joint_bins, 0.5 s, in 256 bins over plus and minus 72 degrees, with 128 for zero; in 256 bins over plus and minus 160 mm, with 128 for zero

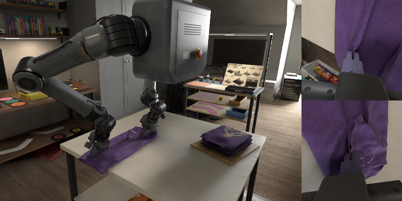R joints 69 19 -141 121 -49 -74 96, 261 -152 36, 50 0 -87, 87 0 50, 3. L joints 69 28 -135 114 -28 -66 65, 331 147 25, 50 0 -87, -87 0 -50, 3. Torso joints 537. Base. Camera -444 726 577, 57 -77 -29, -80 -60 1

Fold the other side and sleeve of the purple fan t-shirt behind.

129 127 127 128 129 128 128 42 127 129 129 127 129 129 125 42 127 128 128 128
